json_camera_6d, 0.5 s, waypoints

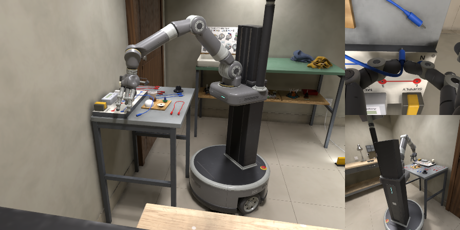R -247 -66 1512, -13 92 36, -19 33 -92, 4, tips 0 -15 158, 30 94 176, 0 12 161, -30 94 176. Base. Camera 1396, -1 -92 -39
{"arm": {"position": [-0.247, -0.066, 1.512], "rotation": [0.973, 0.188, -0.137, -0.194, 0.331, -0.923], "gripper": 0.004, "thumb": [0.000, -0.015, 0.158], "index": [0.030, 0.094, 0.176], "middle": [0.000, 0.012, 0.161], "ring": [-0.030, 0.094, 0.176]}, "base": [0.000, 0.000, 0.000]}

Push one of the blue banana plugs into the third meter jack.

{"arm": {"position": [-0.249, -0.086, 1.513], "rotation": [0.972, 0.191, -0.139, -0.198, 0.337, -0.921], "gripper": 0.000, "thumb": [0.000, -0.005, 0.153], "index": [0.030, 0.096, 0.176], "middle": [0.000, -0.004, 0.151], "ring": [-0.030, 0.095, 0.176]}, "base": [0.000, 0.000, 0.000]}
